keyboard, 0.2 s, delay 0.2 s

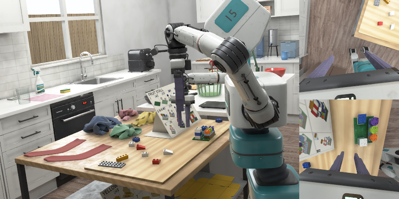R 147 549 1901, -2 100 -3, 75 -1 -66, 42. L 91 286 1268, 0 100 0, 12 0 99, 128. Base. Camera 657, -2 20 98, 100 8 0

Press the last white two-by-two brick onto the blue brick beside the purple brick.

R> a47 f3 s3 k1 e8 j1 z5
